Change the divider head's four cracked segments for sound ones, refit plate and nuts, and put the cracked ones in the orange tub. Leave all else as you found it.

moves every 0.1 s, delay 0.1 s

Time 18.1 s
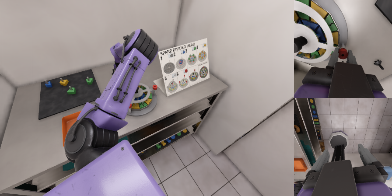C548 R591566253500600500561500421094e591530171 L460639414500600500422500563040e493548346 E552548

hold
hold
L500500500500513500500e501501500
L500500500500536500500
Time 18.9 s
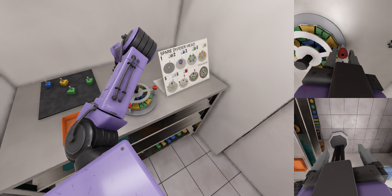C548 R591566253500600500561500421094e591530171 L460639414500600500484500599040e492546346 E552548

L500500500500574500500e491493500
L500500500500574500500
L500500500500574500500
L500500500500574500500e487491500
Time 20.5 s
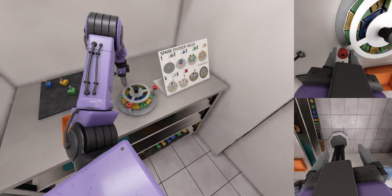C548 R591566253500600500561500421094e591530171 L460639414500600500485500401040e467536346 E552548

L500500499500574500500
L500500500501574500500e473500499
L500500500501561500500
L500500500500538500500
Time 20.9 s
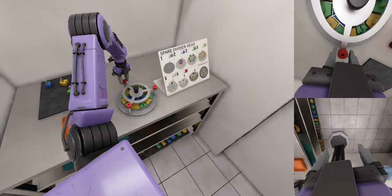C548 R591566253500600500561500421094e592530171 L460639414500600500417500445040e458536346 E552548

L500500500500516500461
hold
hold
hold
L500499500500487500500
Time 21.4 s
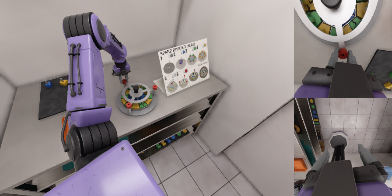C548 R591566253500600500561500421094e591530171 L460639414500600500410500457030e456536346 E552548

L500499500500464500500
L500499500500443500500
L500499500500431500500
L500499500500427500500
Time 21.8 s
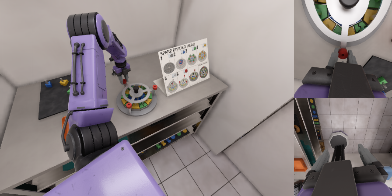C548 R591566253500600500561500421094e591530171 L460639414500600500435500424030e462535346 E552548

L500499500500426500500
L500499500500426500500e531503500
L500499500500426501500
L500499500500426501500
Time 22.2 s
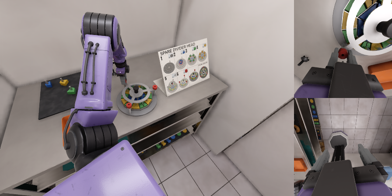C548 R591566253500600500561500421094e591530171 L461639414501600500504500400030e469536346 E552548

L500499500500426501500
L500499500500426500500
L500499500500426500500e523509500
L500499500500426500500
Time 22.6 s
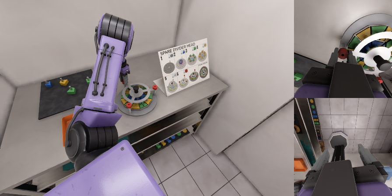C548 R591566253500600500561500421094e591530171 L461639414500600500585500447030e479538346 E552548

L500499500500426500500
L500499500500426500500
L500499500500427500500e518510501
L500499500500426500500
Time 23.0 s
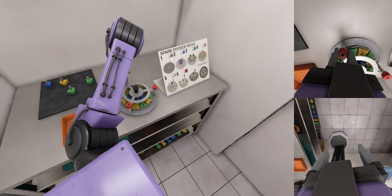C548 R591566253500600500561500421094e591530171 L461639414500600500595500530030e486541346 E552548

L500499500500426500500
L500499500500426500500
L500499500500426500500e512510500
L500499500500426500500
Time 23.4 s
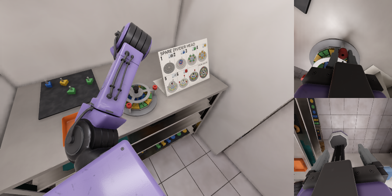C548 R591567253500600500561500421094e591530171 L461639414500600500540500592030e490545346 E552548

L500499500500426500500
L500499500500426500500e509508500
L500499500500426500500
L500499500500439500500
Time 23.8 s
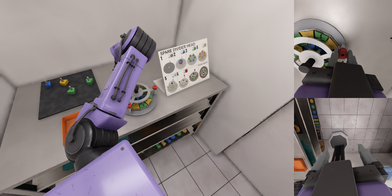C548 R591566253500600500561500421094e591530171 L461639414500600500456500590030e493547346 E552548

L500499500500462500500
L500499500500483500500
hold
hold
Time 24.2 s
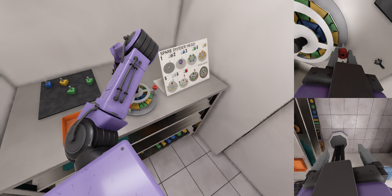C548 R591566253500600500561500421094e591530171 L461639414500600500422500563030e494548346 E552548

hold
L500499500500500500510
L500499500500500500509
hold
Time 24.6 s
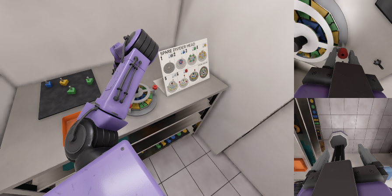C548 R591566253500600500561500421094e591530171 L461639414500600500422500562039e494548346 E552548

hold
L500500499500504500500
L500500499500524500500e500500500
L500500500500547500500
L500500500500565500500
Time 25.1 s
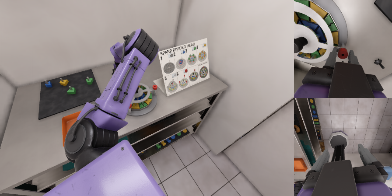C548 R591566253500600500561500421094e591530171 L461639414500600500431500572039e494547346 E552548

L500500500500572500500e493494501
L500500500500574500500
L500500500500574500500
L500500500500574500500
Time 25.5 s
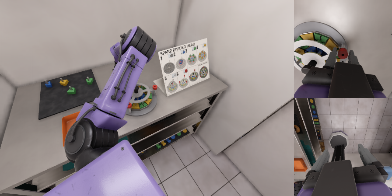C548 R591566253500600500561500421094e592530171 L461639414500600500506500600039e491545346 E552548

L500499500500574500500e490492499
L499500499500574500500
L500500499500574501500
L500500500500574500500
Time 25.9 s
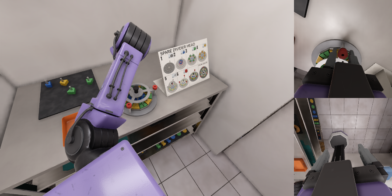C548 R591566253500600500561500421094e591530171 L460639414500600500580500561039e487542346 E552548

L500500500500574500500e485491499
L500499500500574500500
L500499500500574500500
L500500500500574500500
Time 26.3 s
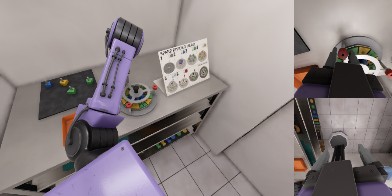C548 R591566253500600500561500421094e591530171 L460639414500600500598500479039e481539346 E552548

L500500500500574500500e480492499
L500500500500574500500
L500500500500574500500
L500499500501574500500
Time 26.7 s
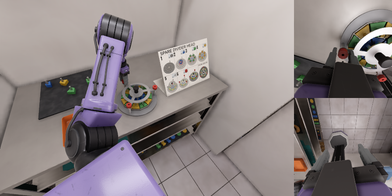C548 R591566253500600500561500421094e591530171 L460639414500600500548500412039e473537346 E552548

L500500500501574500500
L500500499501573500500e475496499
L500500499500573500500
L500500500500574500500
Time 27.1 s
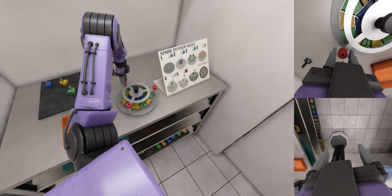C548 R591566253500600500561500421094e592530171 L460639414500600500465500406039e464535346 E552548

L500500500500570500500
L500500500500550500500
L500500500500527500461
hold
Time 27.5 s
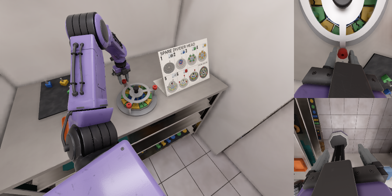C548 R591566253500600500561500421094e592530171 L460639414500600500411500454039e457536346 E552548

hold
hold
L500499500500495500500
L500499500500475500500
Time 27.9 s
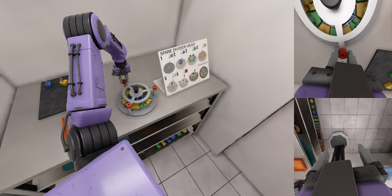C548 R591566253500600500561500421094e591530171 L460639414501600500409500458031e456536346 E552548

L500499500500453500500e523497500
L500499500500435501500
L500499500500428501500
L500499500500426501500
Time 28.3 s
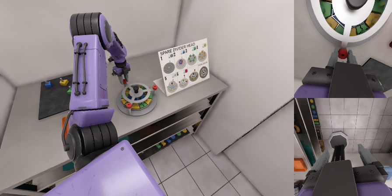C548 R591566253500600500561500421094e591530171 L460639414501600500444500417031e464535346 E552548

L500499500500427501500
L500499500500427501500
L500499500500426500500e528506500
L500499500500426500500
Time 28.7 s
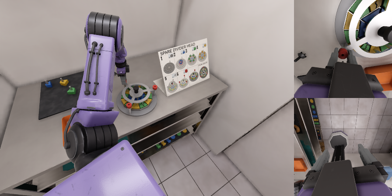C548 R591566253500600500561500421094e592530171 L461639414500600500525500403031e473536346 E552548

L500499500500426500500
L500499500500426500500
L500499500499426500500
L500499500499426500500e521511501
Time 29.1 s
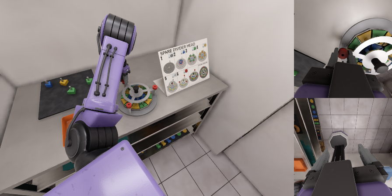C548 R591566253500600500561500421094e591530171 L461639414500600501590500456031e481539346 E552548

L500499500500426500500
L500499500500426500500
L500499500500426500500
L500499500500426500500e514510500
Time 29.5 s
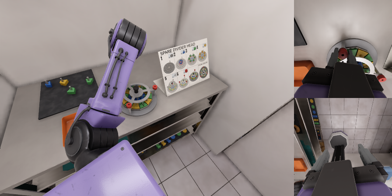C548 R591566253500600500561500421094e591530171 L460639414500600500592500540031e487542346 E552548

L500499500500426500500
L500499500500426500500
L500499500500426500500e511509500
L500499500500426500500
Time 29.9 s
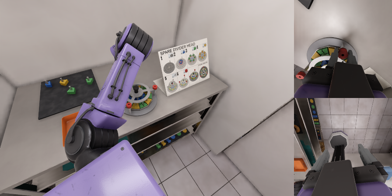C548 R591566253500600500561500421094e591530171 L461639414500600500530500596031e491545346 E552548

L500499500500426500500
L500499500500426500500e509507500
L500499500500430500500
L500499500500450500500
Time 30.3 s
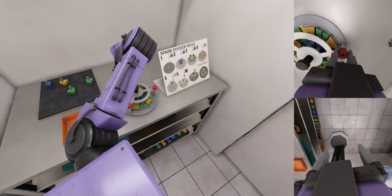C548 R591566253500600500561500421094e591530171 L461639414500600500456500590031e493547346 E552548

L500499500500473500500
hold
hold
hold
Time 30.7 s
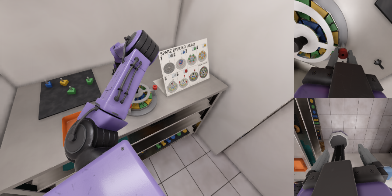C548 R591567253500600500561500421094e592530171 L461639414500600500422500563031e494548346 E552548

hold
L500499500500500500510
L500499500500500500508
hold
hold
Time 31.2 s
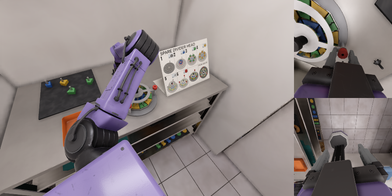C548 R591567253500600500561500421094e591530171 L461639414500600500422500562039e494548346 E552548

L500500499500513500500
L500500499500535500500e498498499
L500500500500557500500
L500500500500569500500e494495500
